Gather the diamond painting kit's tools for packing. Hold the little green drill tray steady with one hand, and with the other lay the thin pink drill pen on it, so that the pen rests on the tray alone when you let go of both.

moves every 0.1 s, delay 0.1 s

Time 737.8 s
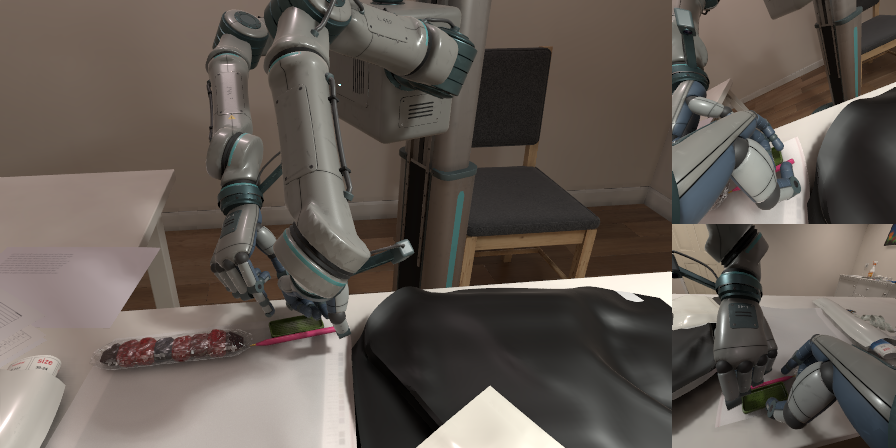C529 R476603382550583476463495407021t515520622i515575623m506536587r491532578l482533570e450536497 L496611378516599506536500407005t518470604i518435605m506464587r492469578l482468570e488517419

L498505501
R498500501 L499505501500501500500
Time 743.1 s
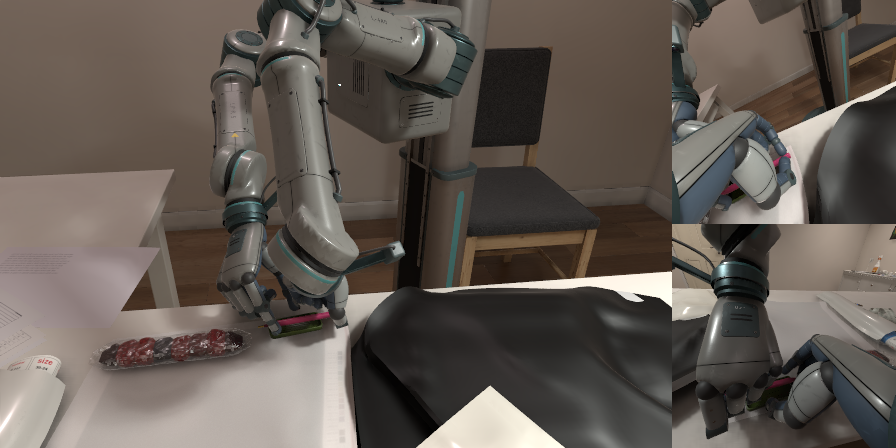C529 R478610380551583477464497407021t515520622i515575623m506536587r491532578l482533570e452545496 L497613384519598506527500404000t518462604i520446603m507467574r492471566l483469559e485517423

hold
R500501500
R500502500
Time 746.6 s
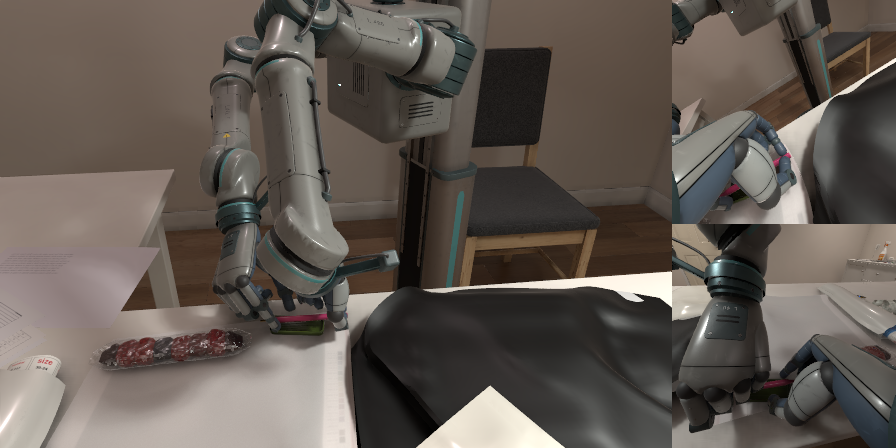C529 R477610381555582482465503406011t515526622i515567623m506536587r491532578l482533570e452547495 L498613382518598502511500401000t518462604i520446603m507467574r492471567l483469559e484519424

R500500501t501505498i501493499m500499498r500499498l501499499
Rt500502500i500501500m500500501r500499500l500500501
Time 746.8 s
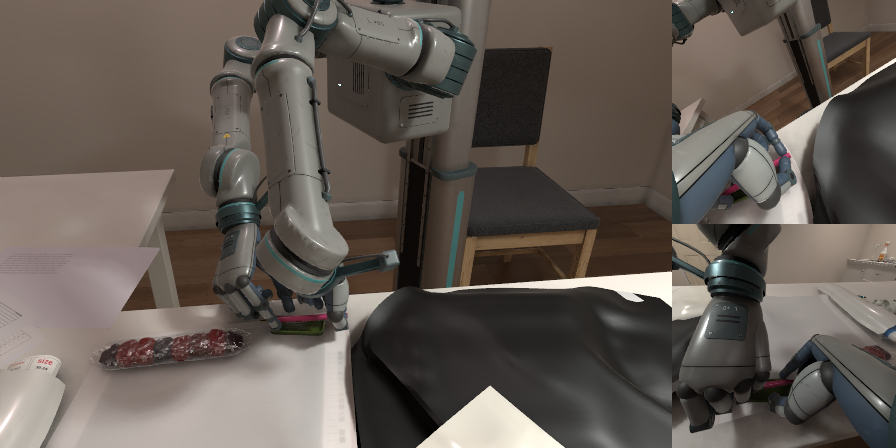C529 R477610381555582482465503406009t515527622i515565623m506536587r491532578l482533570e452547496 L498613382518598502511500401000t518462604i520446603m507467574r492471567l483469559e484519424

Ri500502500m500500501
hold
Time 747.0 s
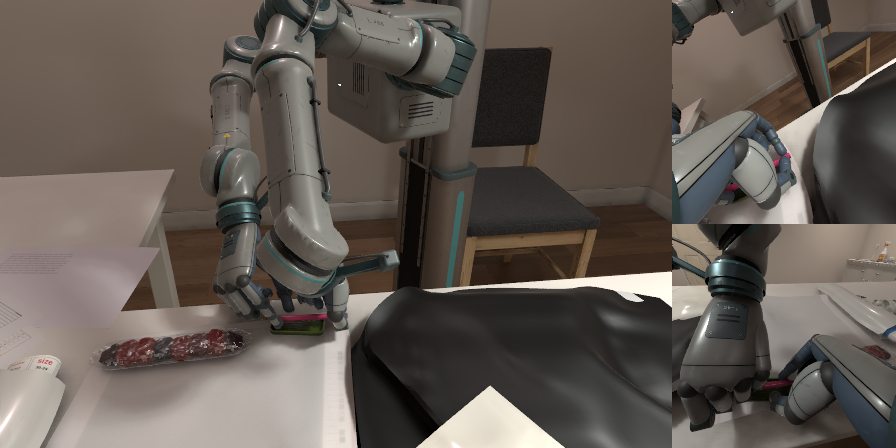C529 R477610381555582482465503406005t515529621i516564622m506536586r491531578l482532570e452547496 L498613382518598502511500401000t518462604i520446603m507467574r492471567l483469559e484519424

R500501499
R499502498501500499500
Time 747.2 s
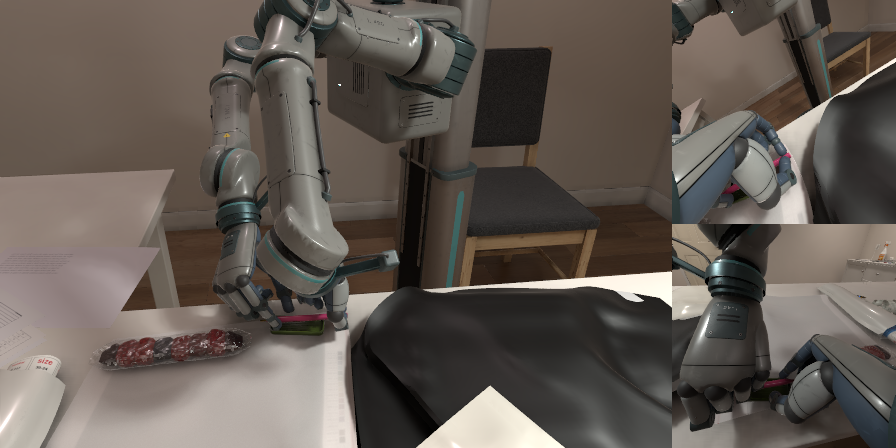C529 R477610381555582482465503406007t515529622i515566623m506536587r491531578l481532570e452547496 L498613382518598502511500401000t518462604i520446603m507467574r492471567l483469559e484519424

R499503498r500500499
R499503499501500500500
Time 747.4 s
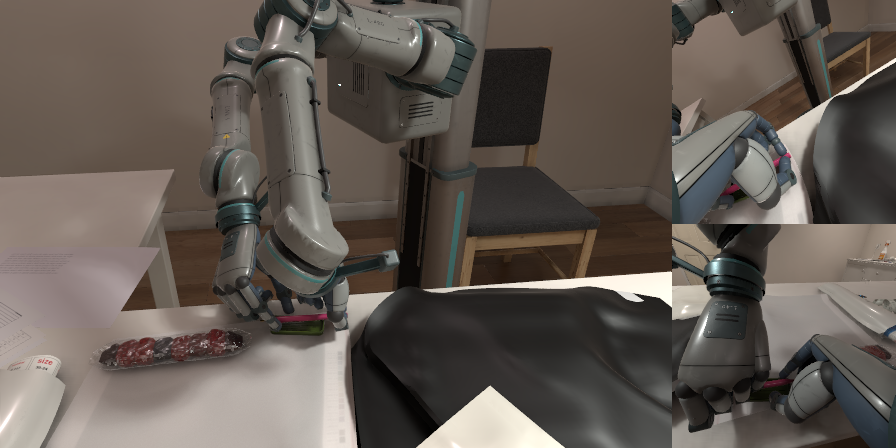C529 R477610380555581483465504407007t515529622i515566622m506536587r491531578l481532570e453549495 L498613382518598502511500401000t518462604i520446603m507467574r492471567l483469559e484519424

R500503500
hold
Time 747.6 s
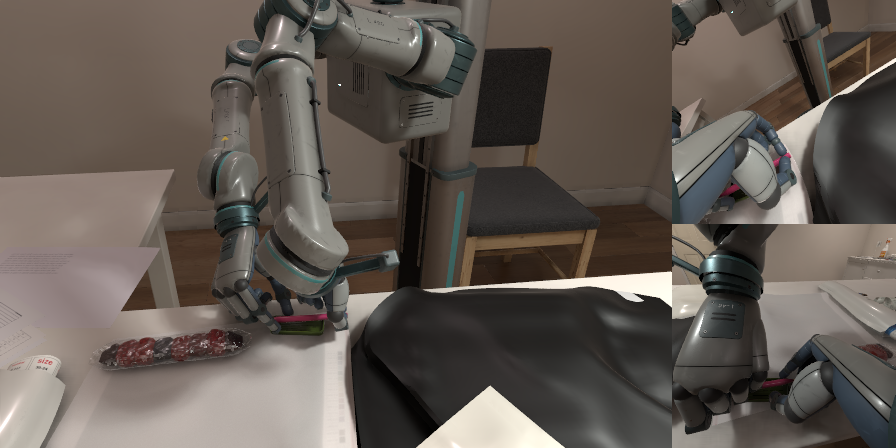C529 R477611380555582483465504406007t515529622i515566622m506536587r491531578l481532570e454549495 L498613382518598502511500401000t518462604i520446603m507467574r492471567l483469559e484519424

R501501500t500502499i500503500m500500499l501500500
Rt500503499i500501500m500499497r500500498l501500499
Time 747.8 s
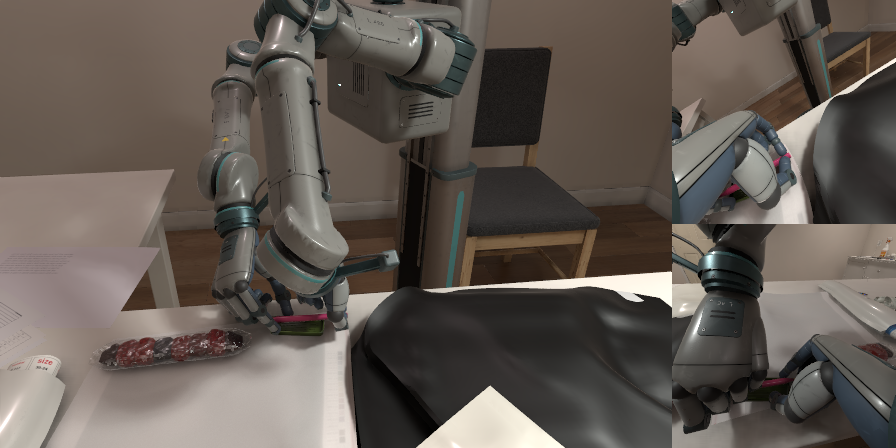C529 R477611380555582483465504406007t515529622i516566622m506536587r491531578l481532570e454549495 L498613382518598502511500401000t518462604i520446603m507467574r492471567l483469559e484519424

R500501500t500503499m500499496r500499497l501499497
Rm500499496r500499496
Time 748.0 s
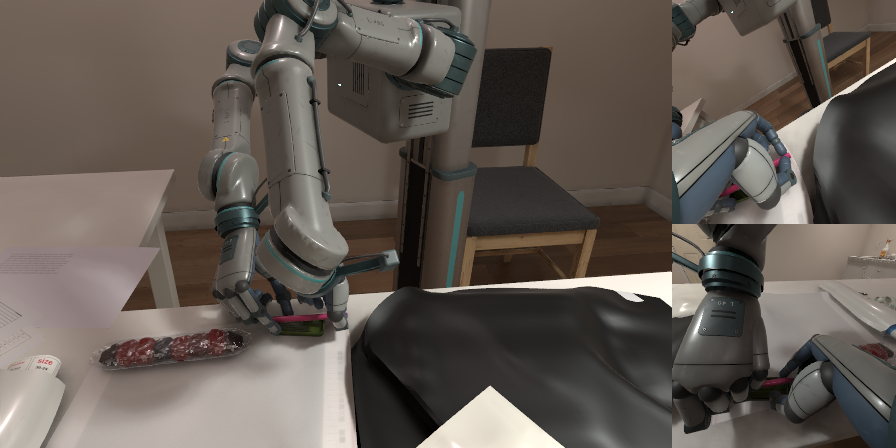C529 R477611380555582483465504406006t515530621i516567622m506536586r491531578l482532570e454549495 L498613382518598502511500401000t518462604i520446603m507467574r492471567l483469559e484519424

Rm500499497
Rr500500497l501500499
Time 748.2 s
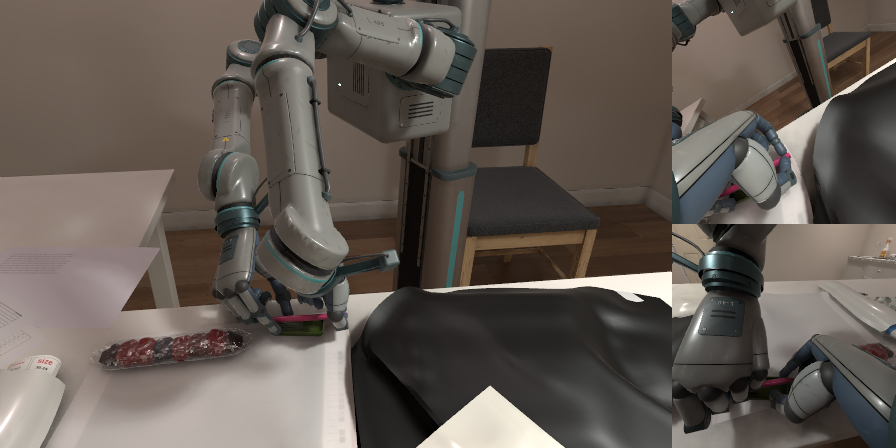C529 R477611380555582483465504406006t515530621i516567623m506535583r492530575l482531567e454549495 L499613382518598502511500401000t518462604i520446603m507467574r492471567l483469559e484519424

Rl501500499
Rm500499499
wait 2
L500501498500502498500e494509504
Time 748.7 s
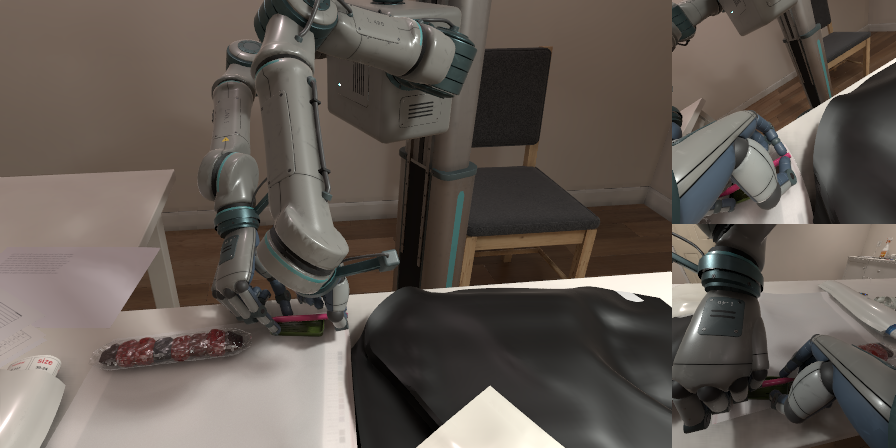C529 R477611380555582483465504406005t515531621i516567623m506534582r492530574l482531566e454549495 L499613382518598502511500401000t518462604i520446603m507467574r492471567l483469559e484519424

L500503497500504496500e490516507
hold
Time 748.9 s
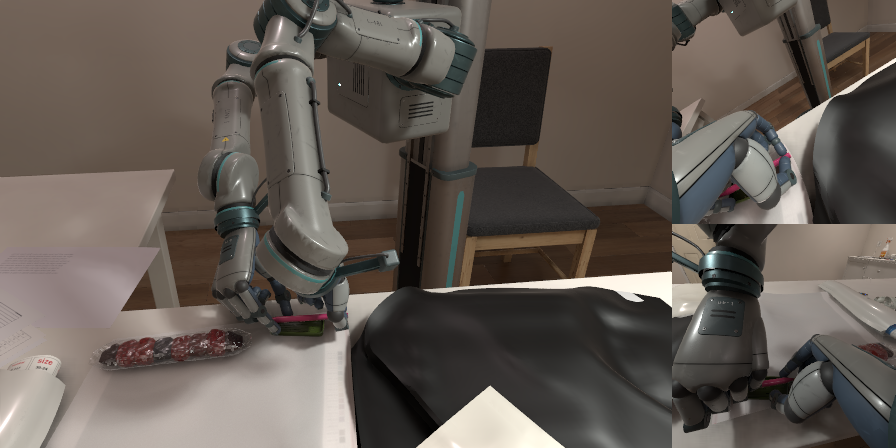C529 R477611380555582483465504406005t515531621i516567623m507534582r492530574l482531566e454549495 L499614382520598502509500400000t518462604i520446603m507467574r492471567l483469559e482522425

L499502499
hold
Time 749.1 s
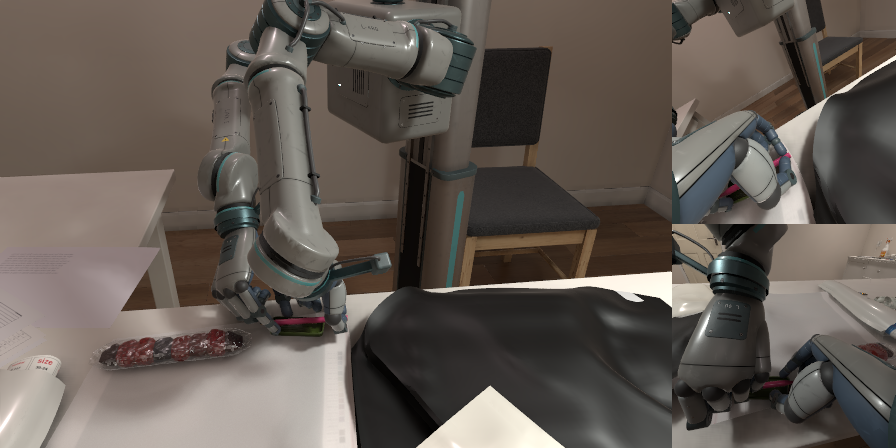C529 R477611380555582483465504406005t516531621i516567623m507534582r492530574l482531566e454549495 L499614382521598502507500400000t518462604i520446603m507467574r492471567l483469559e481523426

hold
L500501500
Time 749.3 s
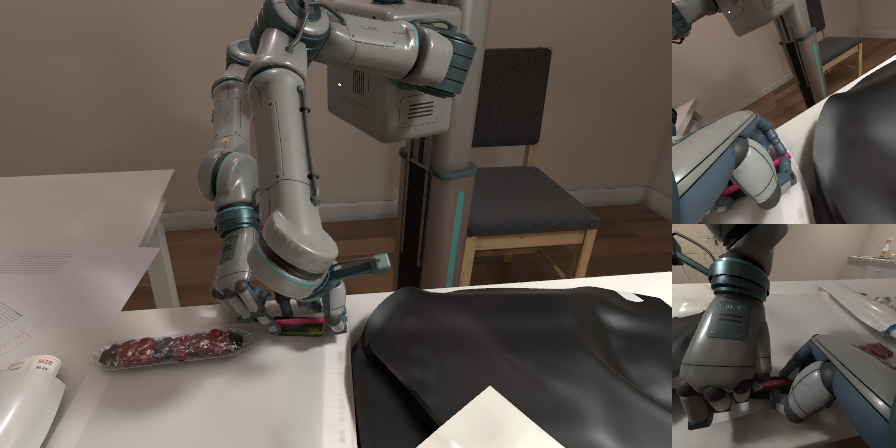C529 R477611380555582483465504406005t515531621i516567623m507534582r492530574l482531566e454549495 L499614382521598502507500400000t518462604i520446603m507467574r492471567l483469559e481523426

hold
hold
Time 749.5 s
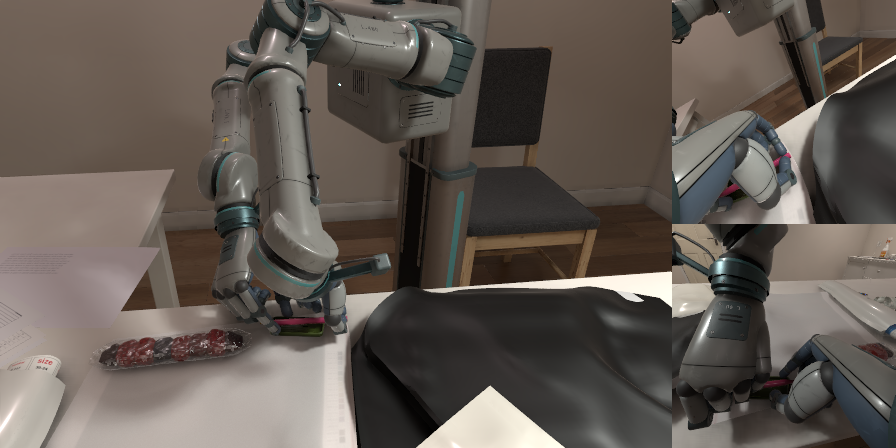C529 R477611381555582483465504406005t515531621i516567623m507534582r492530574l482531566e454549495 L499615382521598502507500400000t518462604i520446603m507467574r492471567l483469559e481523426

hold
Lt500498499i500502499r500500499
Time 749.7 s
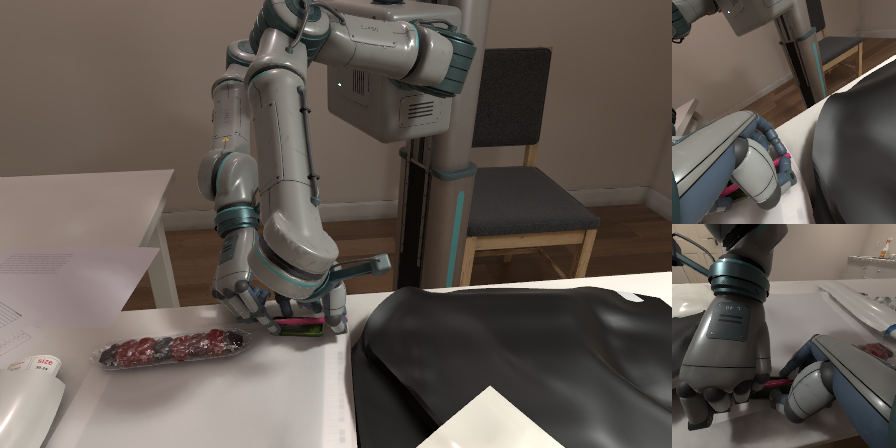C529 R477611380555582483465504406005t515531621i516567623m507534582r492530574l482531566e454549495 L499615382521598502507500400000t518462604i520446603m507467574r492471567l483469559e481523426

Lt499500500i500499500r500500501l499500500
Lt500503501i500498501r499500500l500500499
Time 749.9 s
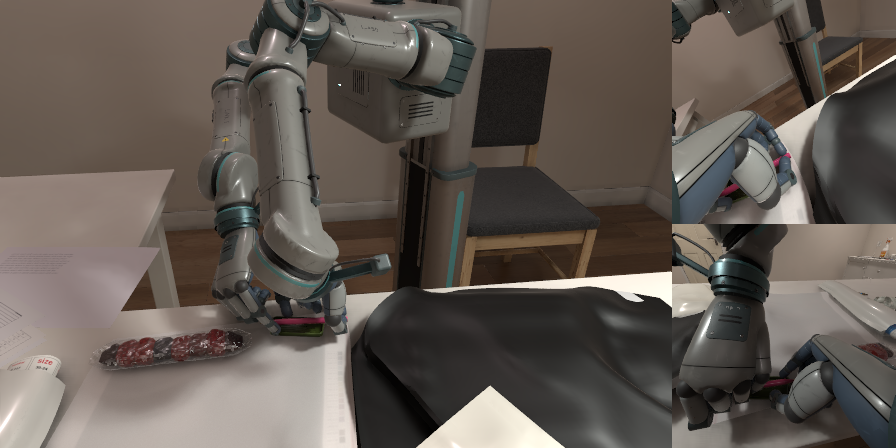C529 R477611380555582483465504406005t515531621i516567623m507534582r492530574l482531566e454549495 L499615382521598502507500400000t518462604i520446603m507467574r492471567l483469559e481523426

Lt500505500i500496501r500500499l501500500
Lt501508502i499491502m500499503r500500502l500500502
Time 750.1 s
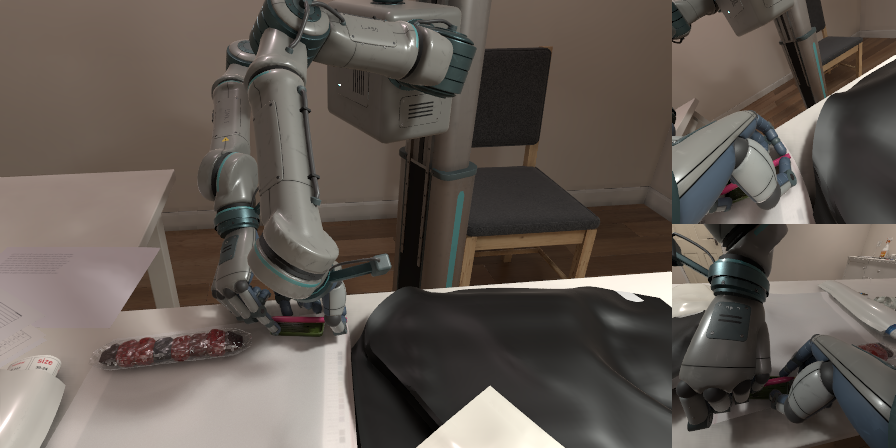C529 R477611380555582483465504406005t515531621i516567623m507534582r492530574l482531566e454549495 L499615382521598502507500400000t518464605i520444604m507467574r492471567l482469559e481523426

Lt500504500m500498508r500498505
Lt500501499i499495500m500497509r499499506l500499508
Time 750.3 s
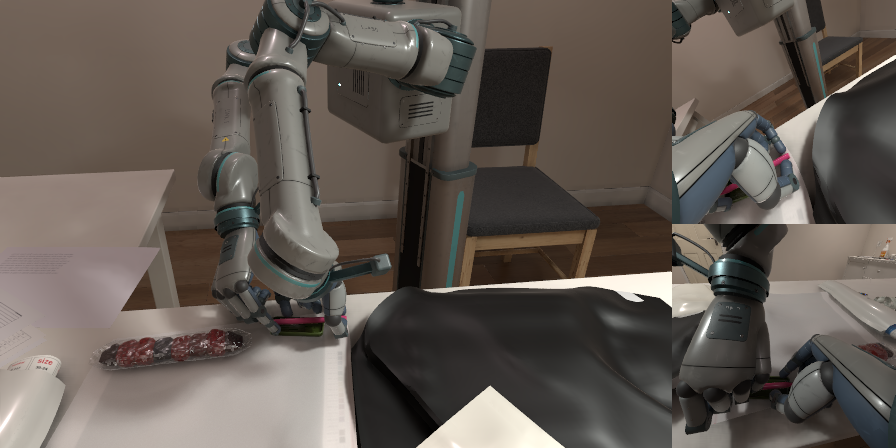C529 R477611380555582483465504406005t515531621i516567623m507534582r492530574l482531566e454549495 L499615382521598502507500400002t518469606i519438605m507467577r492471569l482470560e481523426

Lm500498508r499498508
Lm499498506l500498507
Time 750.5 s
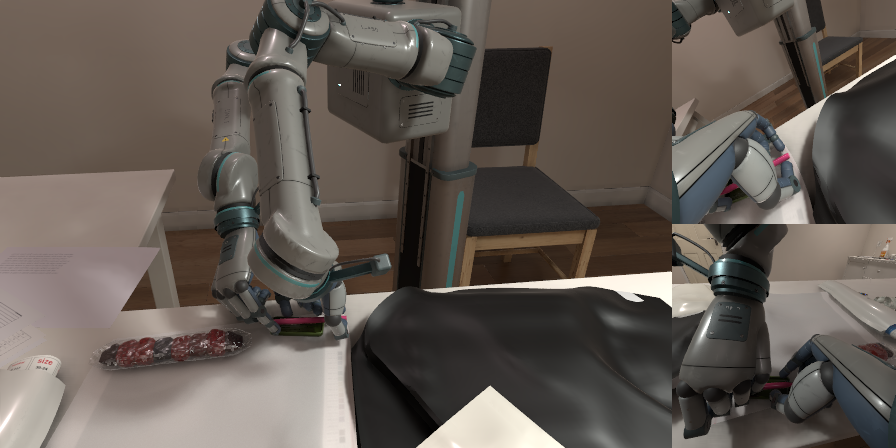C529 R477611380555582483465504406005t515531621i516567623m507534582r492530574l482531566e454549495 L499615382521598502507500400003t518468604i519437605m507465582r492470573l482469565e481523426

Ll500499502
Lr500500502l500499502
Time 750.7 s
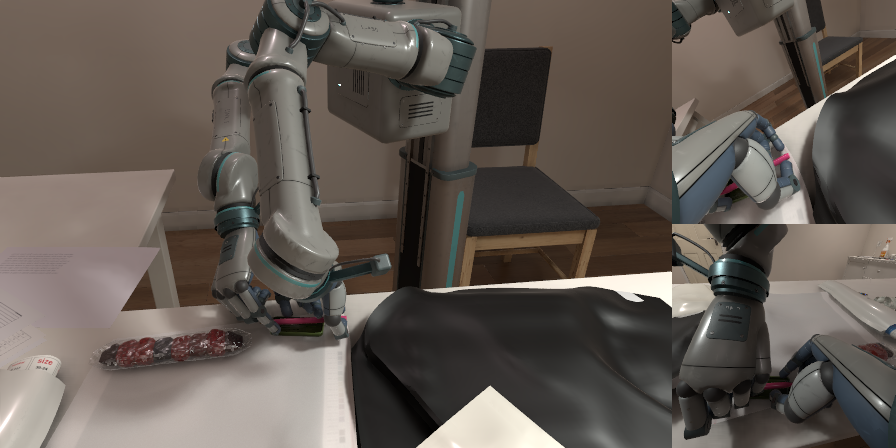C529 R477611380555582483465504406005t515531621i516567623m507534582r492530574l482531566e454549495 L499615382521598502507500400003t518468604i519437605m506464586r491469577l482468568e481523426

Lr500500501l500499502
Ll500500503
L500499500m500500501e499501501
R500499500 L501497500e498502502
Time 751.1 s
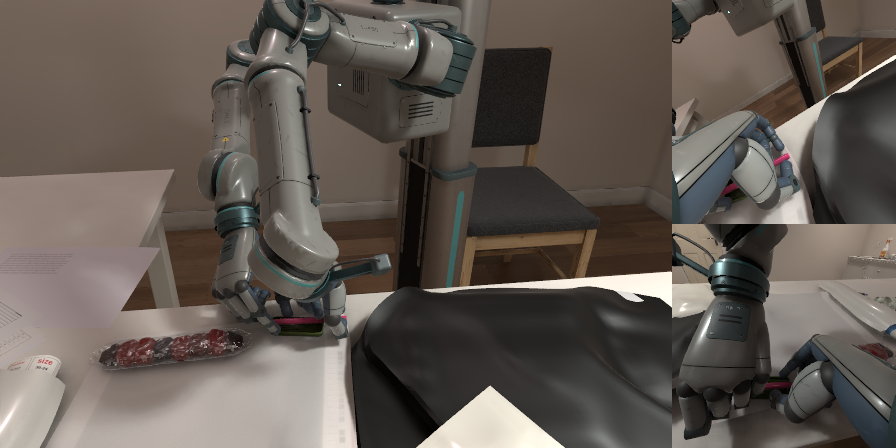C529 R477611380555582483465504406005t515531621i516567623m507534582r492530574l482531566e454549495 L499615382521598502507500400003t518468604i519437605m506464586r491469578l482468570e481523426

R500496500 L501494500500499500500e498501503
R500493500 L502490500500497500500e497501504
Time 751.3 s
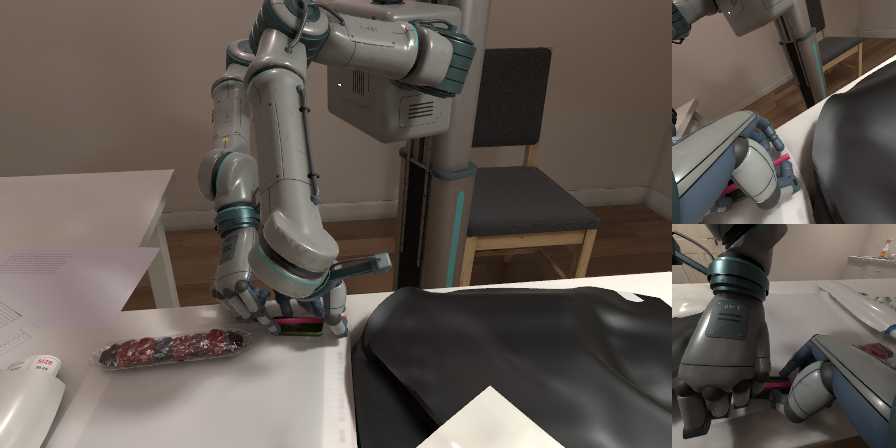C529 R477611381555582483465504406004t515531621i516567623m507534582r492530574l482531566e453548495 L499614382521598502507500400003t518468604i519437605m506464587r491469578l482468570e481523426

R500490500 L503486500500496500500e496502505
R500487500 L503486500500496500500e495505506
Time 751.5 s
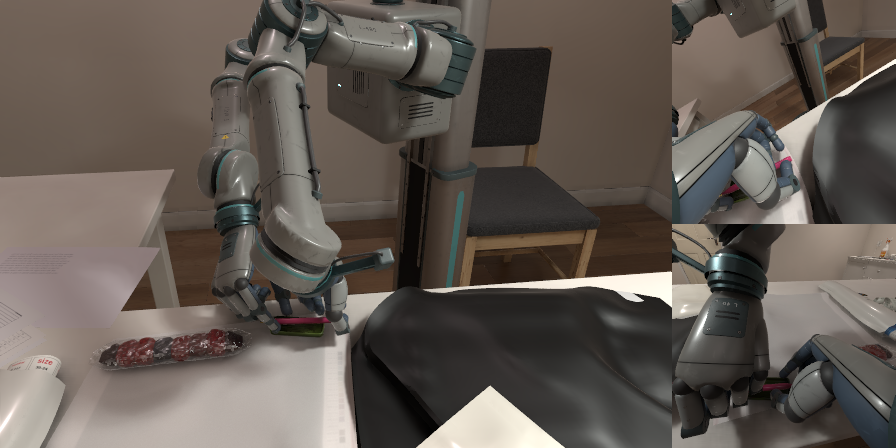C529 R477609380555582483465504406004t515532621i516567622m507534582r492530574l482531566e453547495 L499611382521598502510500401003t518468604i519437605m506464587r491469578l482468570e480524428

R501488500 L502490500500497500500e496505505
hold
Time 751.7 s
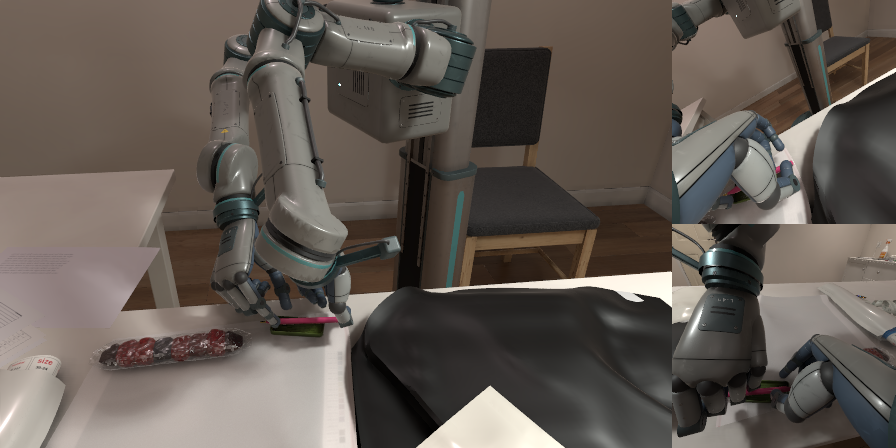C529 R477606380555582483465504406004t515532621i516567622m507534582r492530574l482531566e452545495 L500608382521598503513500401003t518468604i519437605m506464587r491469578l482468570e479525429

hold
hold
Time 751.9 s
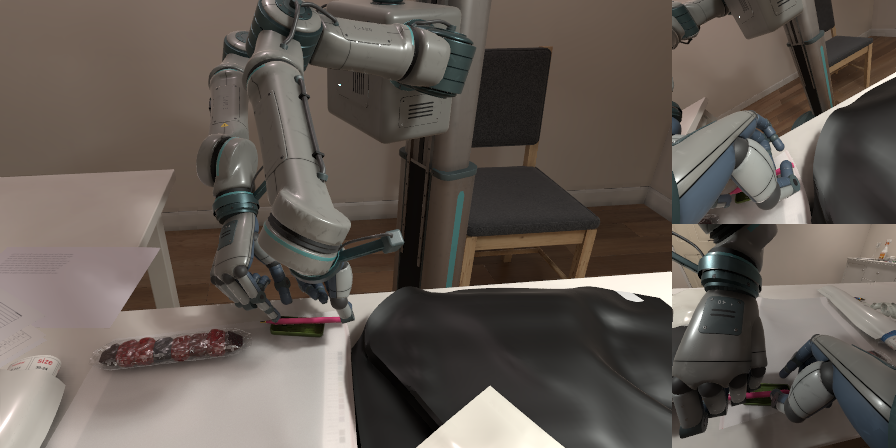C529 R477605380555582483465504407004t515532621i516567622m507534582r492530574l482531566e452545495 L500608382521598503513500401003t518468604i519437605m506464587r491469578l482468570e479525429

R495489503t500499500i500501500 L501490501498495499500t499508502i498492501
R489479507t500495501i500504501m500501501r500500501l500500502 L502480501495490499500t499511502i498488501
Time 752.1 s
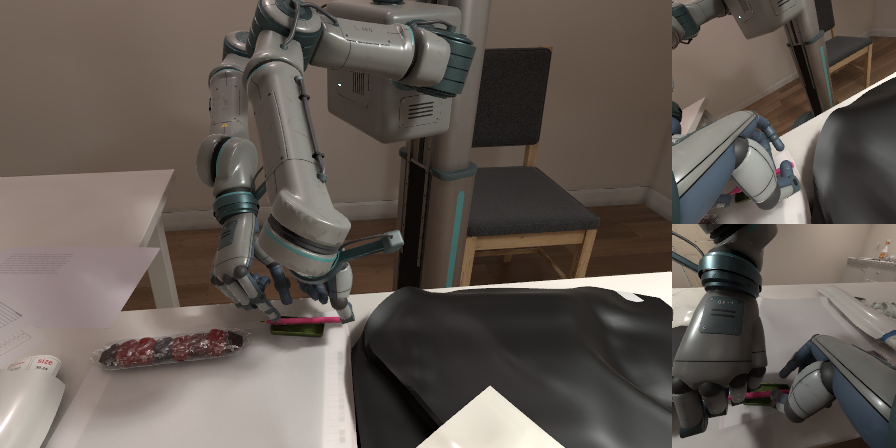C529 R477605381555582483465505406004t515532621i516567622m507534582r492530574l482531566e451544496 L500607382521598503514500401003t518468604i519436605m506464587r491469578l482468570e479524430

R486476510t500487501i500510501m500501503r500501503l500501502 L503477501494489498500t499509500
R487478512t500484501i499512500l500501502 L505478501494489498500t499506500
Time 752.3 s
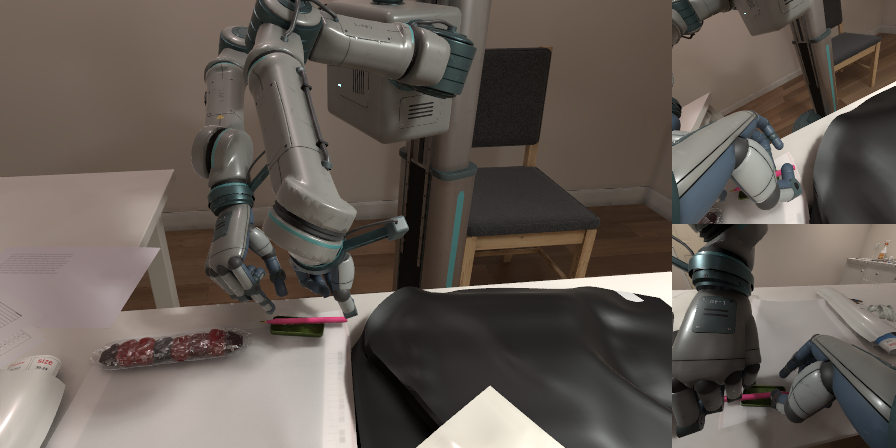C529 R474600382555582483465504407007t515530621i516569623m507535582r492530574l482531567e448540498 L501602382522598500523495403015t517476606i517428606m506464587r491469578l482468570e478521432

R486480513m500501503r500501503l500501502 L507479500494489498500
R484481514m500501503l500501502 L509479499494489498500t500501500
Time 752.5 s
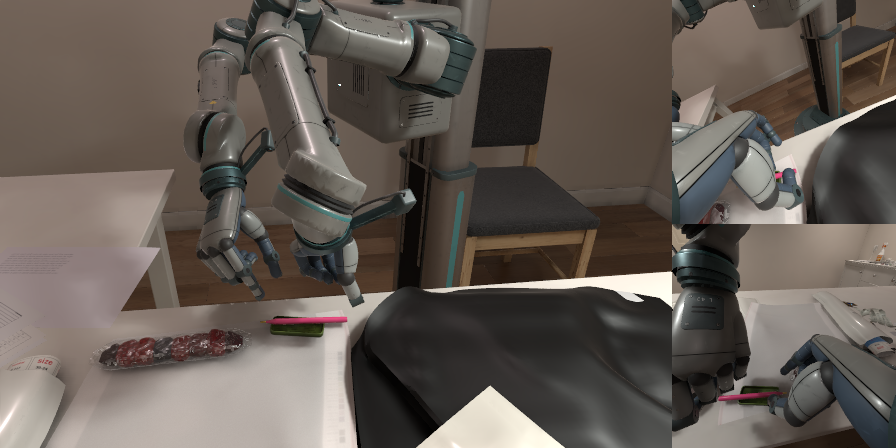C529 R471595385555582483465504407022t515519622i515577623m507535584r492531577l482532568e444537502 L502597381523597497530490405020t517479605i517425606m506464587r491469578l482468570e478518434

R484482515 L510479500494489498500
R485483515l500500502 L510480500495489498500e499495507
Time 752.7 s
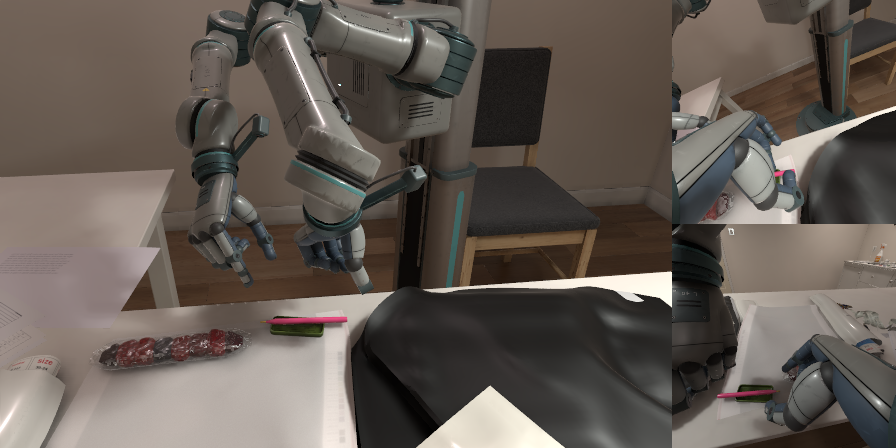C529 R468591388555582483465504407027t515516622i515580623m507536586r492531578l482532569e441534505 L504593381525597495538485409020t516479605i517425606m506464587r491469578l482468570e478516436

R488487512 L509486499496492499500
R492493508 L506492499497495499500
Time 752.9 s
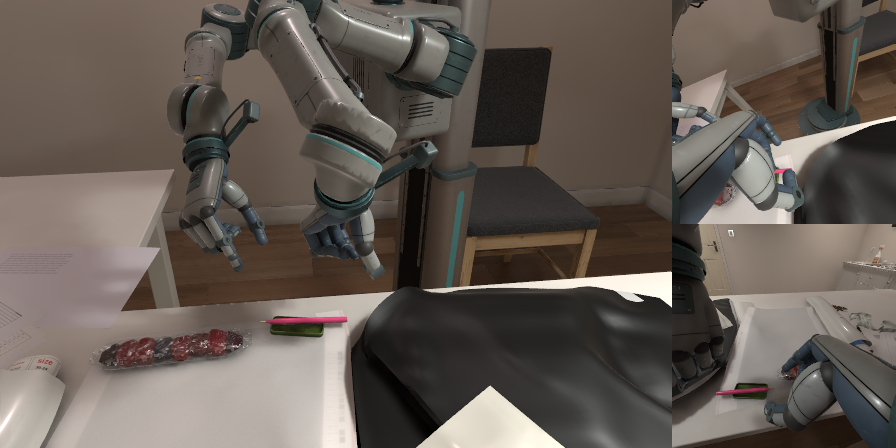C529 R465588392555582483464504407028t515515622i515580623m507536587r492532578l482532570e439532508 L506589381527596493545482413020t517479605i517425606m506464587r491469578l482468570e478516437

R496497503 L503496499
hold
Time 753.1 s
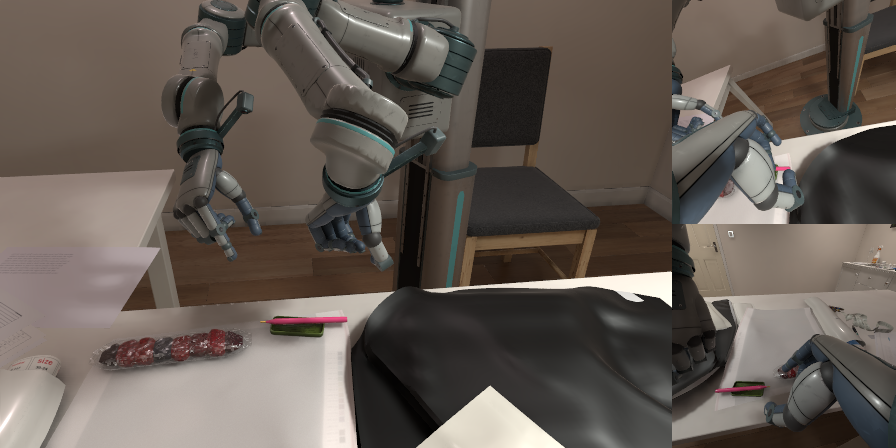C529 R463586393555582483465504407028t515515622i515580623m507536587r492532578l482532570e438532509 L507587381527596492547480414020t517479605i517425606m506464587r491469578l482468570e478515438

R500500500
L500500500
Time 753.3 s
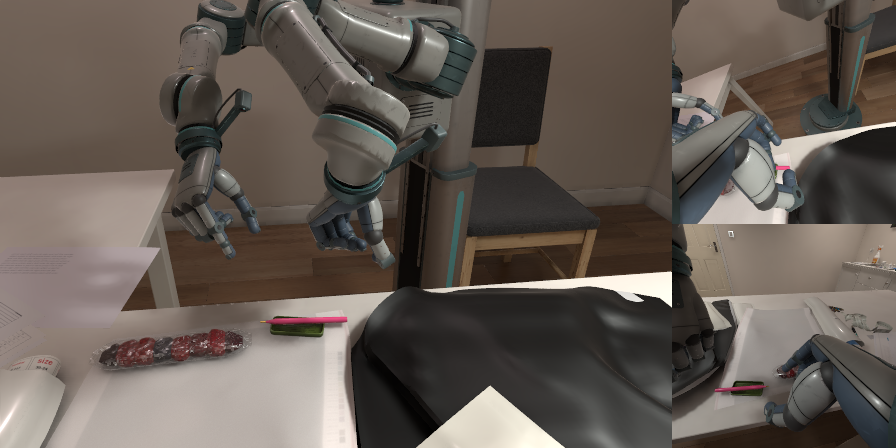C529 R463586393555582483465505407028t515515622i515580623m507536587r492532578l482532571e438532509 L507587381527596492547480414020t517479605i517425606m506464587r491469578l482468570e478515438

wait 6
L500500500500499500500
hold
hold
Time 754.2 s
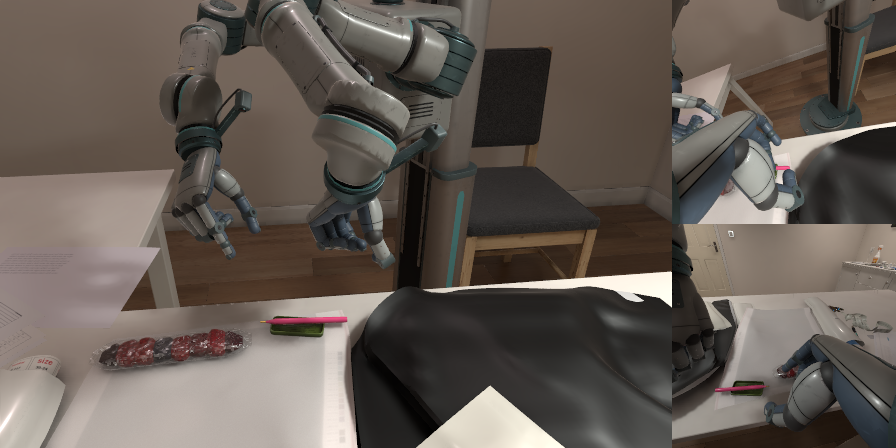C529 R463586393555582483465505407028t515515622i515580623m507536587r492532578l482532571e438532509 L507587381527596492548480415020t517479605i517425606m506464587r491469578l482468570e478515438

hold
hold
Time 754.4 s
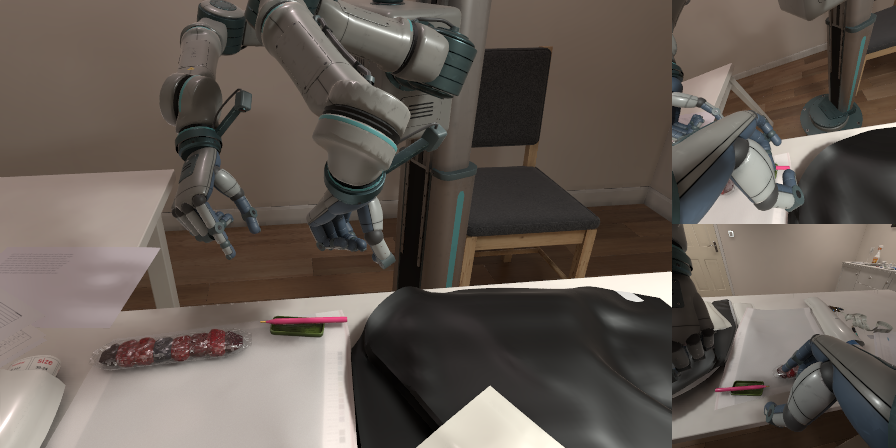C529 R463586393555582483465505407028t515515622i515580623m507536587r492532578l482532571e438532509 L507587381527596493548480415020t517479605i517425606m506464587r491469578l482468570e478515438

hold
hold
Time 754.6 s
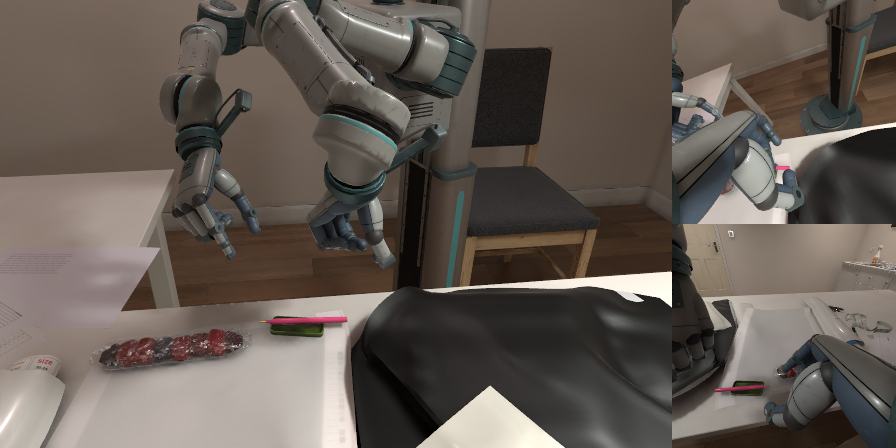C529 R463586393555582483465505407028t515515622i515580623m507536587r492532578l482532571e438532509 L508587381527596493548480415020t517479605i517425606m506464587r491469578l482468570e478515438

done
